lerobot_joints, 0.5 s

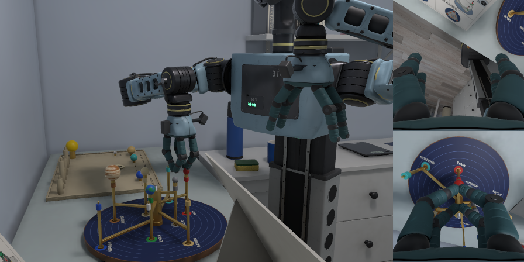R joints 77 36 -75 119 85 -101 -4, 377 -84 158, -1 0 -100, 9 100 0, 0, tips 19 -5 130, 19 7 130, -19 6 131, -19 -5 131. L joints 114 69 -85 120 -69 108 -35, 371 264 306, 0 0 -100, 0 -100 0, 112, tips 19 66 131, 19 -66 131, -19 -66 131, -19 66 131. Torso joints 720. Base. Camera 1007 615 448, -69 -70 -21, -71 70 0
{"right_j1.pos": 77.3, "right_j2.pos": 36.4, "right_j3.pos": -75.5, "right_j4.pos": 119.0, "right_j5.pos": 84.9, "right_j6.pos": -100.9, "right_j7.pos": -4.2, "right_grip.pos": 0, "right_thumb_x.pos": 18.7, "right_thumb_y.pos": -5.3, "right_thumb_z.pos": 130.0, "right_index_x.pos": 18.6, "right_index_y.pos": 6.8, "right_index_z.pos": 130.2, "right_middle_x.pos": -18.6, "right_middle_y.pos": 6.4, "right_middle_z.pos": 131.2, "right_ring_x.pos": -18.6, "right_ring_y.pos": -5.2, "right_ring_z.pos": 131.5, "left_j1.pos": 113.5, "left_j2.pos": 68.5, "left_j3.pos": -85.3, "left_j4.pos": 119.7, "left_j5.pos": -68.5, "left_j6.pos": 108.4, "left_j7.pos": -35.0, "left_grip.pos": 100, "left_thumb_x.pos": 18.6, "left_thumb_y.pos": 66.1, "left_thumb_z.pos": 131.0, "left_index_x.pos": 18.6, "left_index_y.pos": -66.1, "left_index_z.pos": 131.1, "left_middle_x.pos": -18.6, "left_middle_y.pos": -66.1, "left_middle_z.pos": 131.1, "left_ring_x.pos": -18.6, "left_ring_y.pos": 66.1, "left_ring_z.pos": 131.0, "t1.pos": 720.5, "forward.pos": 0.0, "left.pos": 0.0, "turn_left.pos": 0.0}

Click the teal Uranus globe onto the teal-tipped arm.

{"right_j1.pos": 83.7, "right_j2.pos": 51.6, "right_j3.pos": -74.1, "right_j4.pos": 123.2, "right_j5.pos": 92.8, "right_j6.pos": -101.1, "right_j7.pos": -5.5, "right_grip.pos": 31, "right_thumb_x.pos": 18.7, "right_thumb_y.pos": -25.1, "right_thumb_z.pos": 131.3, "right_index_x.pos": 18.6, "right_index_y.pos": 25.5, "right_index_z.pos": 131.2, "right_middle_x.pos": -18.6, "right_middle_y.pos": 25.1, "right_middle_z.pos": 131.1, "right_ring_x.pos": -18.6, "right_ring_y.pos": -25.7, "right_ring_z.pos": 131.4, "left_j1.pos": 113.9, "left_j2.pos": 68.4, "left_j3.pos": -85.0, "left_j4.pos": 119.6, "left_j5.pos": -68.1, "left_j6.pos": 108.8, "left_j7.pos": -34.7, "left_grip.pos": 100, "left_thumb_x.pos": 18.6, "left_thumb_y.pos": 66.1, "left_thumb_z.pos": 131.0, "left_index_x.pos": 18.6, "left_index_y.pos": -66.1, "left_index_z.pos": 131.1, "left_middle_x.pos": -18.6, "left_middle_y.pos": -66.1, "left_middle_z.pos": 131.1, "left_ring_x.pos": -18.6, "left_ring_y.pos": 66.1, "left_ring_z.pos": 131.0, "t1.pos": 718.2, "forward.pos": 0.0, "left.pos": 0.1, "turn_left.pos": 0.0}
